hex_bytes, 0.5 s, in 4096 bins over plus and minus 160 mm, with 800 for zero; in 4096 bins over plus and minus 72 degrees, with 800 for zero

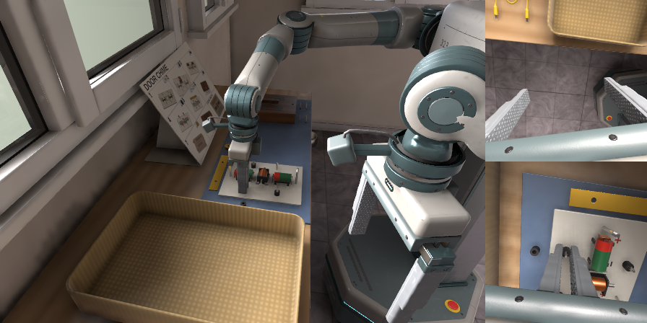R 0 569 643, 0 100 0, 19 0 98, 13. L 185 376 258, 0 100 0, -6 0 100, 128. Base. Camera 1351, 0 60 80, 100 0 0

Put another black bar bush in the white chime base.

8008008007FC7FE7FFCC1800800800800800800000800800800
